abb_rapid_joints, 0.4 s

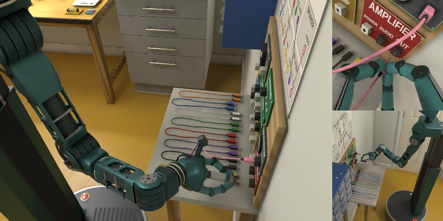R joints 37 11 97 72 -92 39, 564 -120 77, 88 10 -46, 8 -99 -7, 5, tips 0 -13 152, 5 3 150, -12 7 152. Torso joints 649. Camera 447 -539 746, -6 72 -69, 100 3 -6
MoveAbsJ [36.8,10.6,96.9,71.5,-91.6,39.3], vmax, fine, tool0;
g_MoveTo 5.3;
Set_thumb [0.0,-13.2,152.2];
Set_index [5.0,2.9,149.7];
Set_middle [-12.0,6.9,152.3];
Set_torso [648.9];

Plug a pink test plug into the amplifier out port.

MoveAbsJ [36.2,11.8,95.1,71.4,-90.8,39.0], vmax, fine, tool0;
g_MoveTo 0.0;
Set_thumb [0.0,-10.1,151.2];
Set_index [6.5,4.2,150.9];
Set_middle [-8.1,5.0,150.3];
